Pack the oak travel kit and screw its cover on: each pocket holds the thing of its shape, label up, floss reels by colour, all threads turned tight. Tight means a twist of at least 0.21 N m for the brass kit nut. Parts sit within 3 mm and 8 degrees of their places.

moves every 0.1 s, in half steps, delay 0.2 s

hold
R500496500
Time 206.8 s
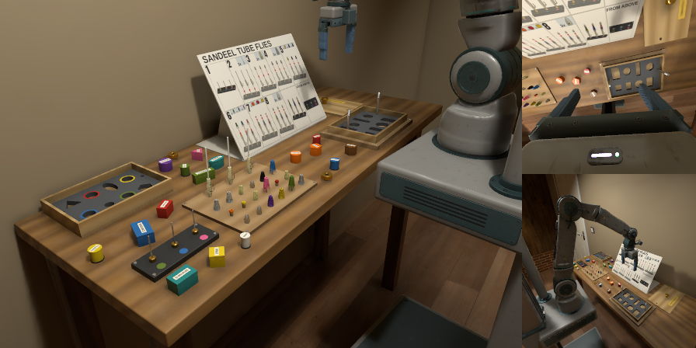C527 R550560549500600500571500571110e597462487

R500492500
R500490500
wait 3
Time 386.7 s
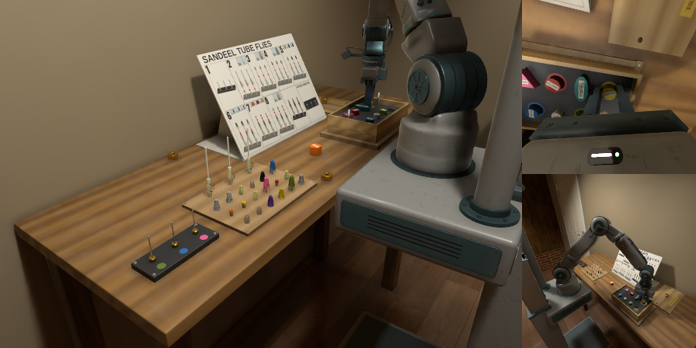C527 R583606575500600500539500592033e570487513

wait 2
R500484500
R497466497
R485450483
R472446464500500500516
R453452442
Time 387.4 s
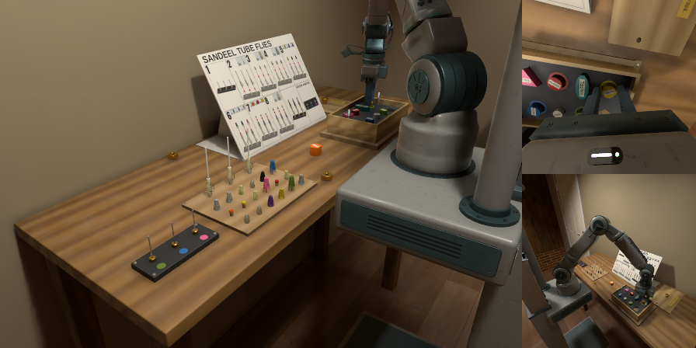C527 R583603575500600500539500592032e570485511

R440464425500498500500
R432476417
R429484416
R429490414498498501500
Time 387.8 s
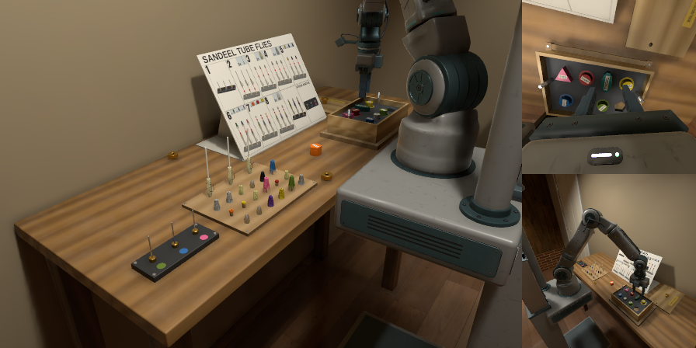C527 R574593565500600501539500592048e567476499

R428494412
R429498414e480478441
R429504414500498500500
R427510414
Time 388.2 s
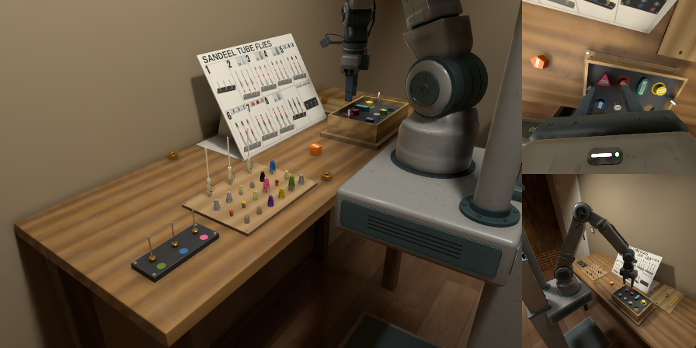C527 R560591547500600500538500593048e564469486

R429514414498498501500
R432524417498498501500
R435532420
R444544430
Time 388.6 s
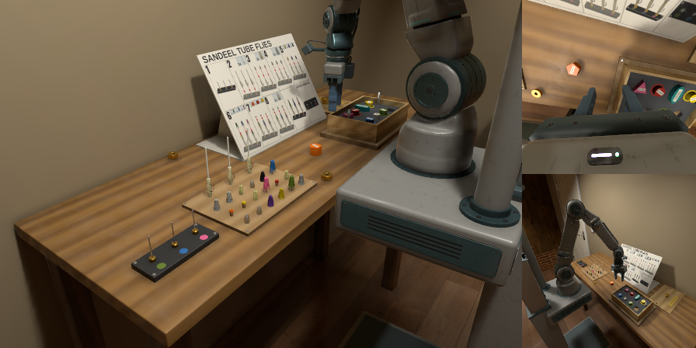C527 R544593527500600500537500593048e560466474

R456552444
R472556466
R488550485
R496536495
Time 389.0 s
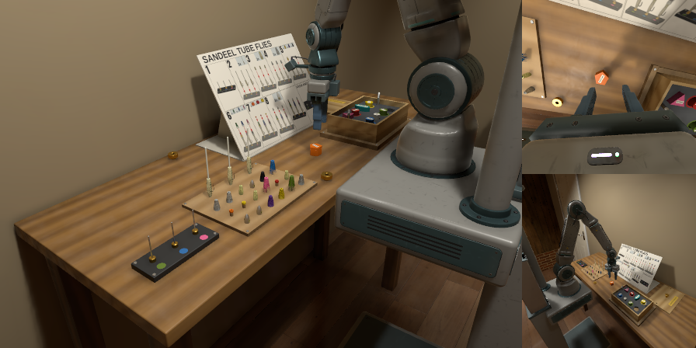C527 R535601515500600500536500593048e554467473

R499522498500498500500
R500510500
hold
hold
